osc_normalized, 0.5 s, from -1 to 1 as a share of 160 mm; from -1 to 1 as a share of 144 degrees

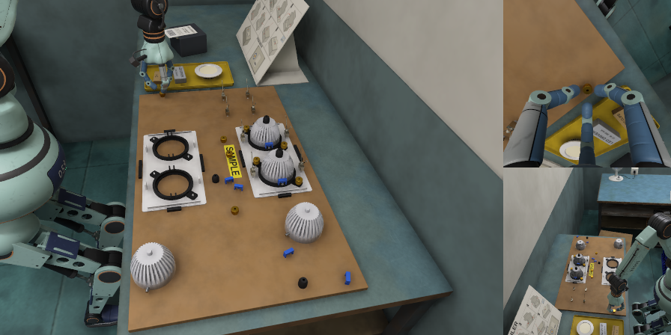R 336 208 51, -1 -1 -100, -28 96 -1, 26, tips 0 -21 147, 19 10 146, -18 11 146. Base. Camera 377 -807 637, 19 70 -69, 98 -22 4

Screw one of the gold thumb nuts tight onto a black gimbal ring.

[0.000, 0.005, -0.031, 0.000, 0.000, 0.000, 0.62, 0.000, 0.000, 0.000, 0.000, 0.000, 0.000, 0.000, 0.000, 0.000, 0.000, 0.000, 0.000]
